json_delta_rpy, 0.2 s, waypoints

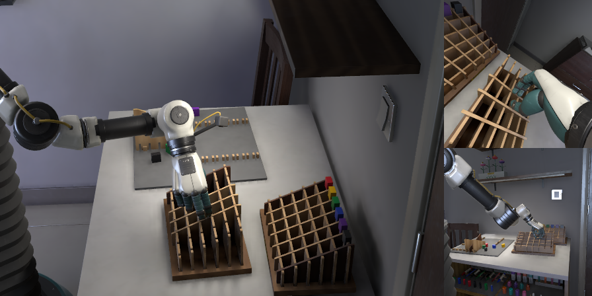R 367 -669 105, 17 -5 -98, -50 -86 -5, 15, tips 15 31 124, 23 61 126, 6 62 125, -10 41 66, -22 39 60. Base. Camera -383 -1709 1067, 52 67 -53, 79 -62 -1

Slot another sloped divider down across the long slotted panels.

{"arm": {"position": {"x": 0.0, "y": 0.0, "z": 20.0}, "rotation": {"roll": 0.2, "pitch": -0.1, "yaw": 0.1}, "grip": 0.17, "thumb": {"thumb_x": 0.0, "thumb_y": -0.4, "thumb_z": 0.2}, "index": {"index_x": 0.9, "index_y": 3.4, "index_z": 1.1}, "middle": {"middle_x": 0.0, "middle_y": -0.1, "middle_z": 0.2}, "ring": {"ring_x": -0.1, "ring_y": -0.3, "ring_z": -0.5}, "little": {"little_x": 0.9, "little_y": 0.0, "little_z": -0.2}}, "base": {"forward": 0.1, "left": 0.1, "turn_left": 0.0}}
